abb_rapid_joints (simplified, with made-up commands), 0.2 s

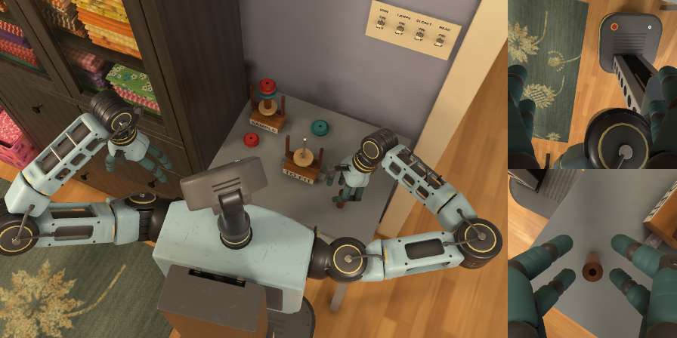R joints 105 76 -101 130 113 -81 26, 332 -197 107, -16 32 -94, 90 44 0, 33, tips 19 -25 131, 19 24 131, -19 25 131, -19 -25 131. L joints 50 135 7 134 -22 106 -55, 178 273 327, 0 0 -100, 0 -100 0, 112, tips 19 66 131, 19 -66 131, -19 -66 131, -19 66 131. Torso joints 603. Base. Camera -312 -171 1361, 46 15 -88, 24 -97 -4
T_ROB_R: MoveAbsJ [104.5,75.8,-100.8,129.8,113.2,-80.9,25.8], v10, fine, tool0;
T_ROB_R: g_MoveTo 32.7;
T_ROB_R: Set_thumb [18.6,-24.7,130.9];
T_ROB_R: Set_index [18.6,24.3,130.8];
T_ROB_R: Set_middle [-18.6,24.8,130.7];
T_ROB_R: Set_ring [-18.6,-24.9,130.8];
T_ROB_L: MoveAbsJ [50.3,134.6,6.8,133.8,-22.0,106.2,-54.8], v10, fine, tool0;
T_ROB_L: g_MoveTo 111.7;
T_ROB_L: Set_thumb [18.6,66.1,131.1];
T_ROB_L: Set_index [18.6,-66.1,131.1];
T_ROB_L: Set_middle [-18.6,-66.1,131.1];
T_ROB_L: Set_ring [-18.6,66.1,131.0];
Set_torso [603.4];
Set_base [0.0,0.0,0.0];

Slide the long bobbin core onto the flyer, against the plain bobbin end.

T_ROB_R: MoveAbsJ [102.3,75.9,-102.1,130.1,110.6,-78.5,25.3], v80, fine, tool0;
T_ROB_R: g_MoveTo 28.3;
T_ROB_R: Set_thumb [18.6,-22.0,130.4];
T_ROB_R: Set_index [18.6,20.9,130.3];
T_ROB_R: Set_middle [-18.6,20.5,130.2];
T_ROB_R: Set_ring [-18.6,-20.7,130.3];
